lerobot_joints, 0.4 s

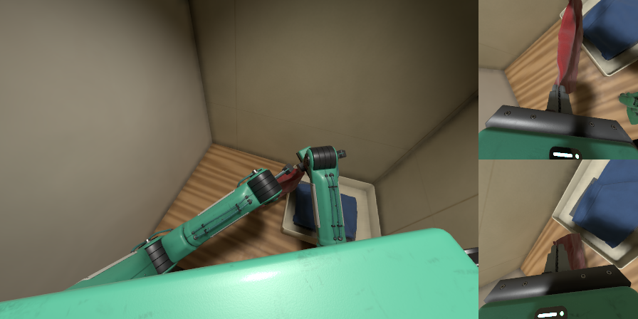R joints 3 6 5 123 -3 -97 70, 520 -342 305, 47 -18 -87, -86 -30 -41, 2. L joints 27 -4 -64 105 1 -98 -9, 453 -154 305, 47 -18 -87, -87 -29 -41, 2. Torso joints 921. Base. Head -9 52. Camera 129 -14 905, 61 -9 -79, -15 -99 0
{"right_j1.pos": 2.8, "right_j2.pos": 6.2, "right_j3.pos": 4.9, "right_j4.pos": 123.0, "right_j5.pos": -2.8, "right_j6.pos": -97.3, "right_j7.pos": 70.4, "right_grip.pos": 2, "left_j1.pos": 26.6, "left_j2.pos": -3.6, "left_j3.pos": -64.2, "left_j4.pos": 105.1, "left_j5.pos": 1.4, "left_j6.pos": -98.1, "left_j7.pos": -8.7, "left_grip.pos": 2, "t1.pos": 921.0, "forward.pos": 0.0, "left.pos": 0.0, "turn_left.pos": 0.0, "pan.pos": -8.6, "tilt.pos": 51.7}

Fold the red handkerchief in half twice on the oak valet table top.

{"right_j1.pos": 3.7, "right_j2.pos": 4.3, "right_j3.pos": 0.3, "right_j4.pos": 122.6, "right_j5.pos": -5.7, "right_j6.pos": -98.9, "right_j7.pos": 70.4, "right_grip.pos": 5, "left_j1.pos": 24.4, "left_j2.pos": -0.1, "left_j3.pos": -62.5, "left_j4.pos": 109.6, "left_j5.pos": 1.6, "left_j6.pos": -99.5, "left_j7.pos": -7.5, "left_grip.pos": 4, "t1.pos": 921.0, "forward.pos": 0.0, "left.pos": 0.0, "turn_left.pos": 0.0, "pan.pos": -8.5, "tilt.pos": 51.8}
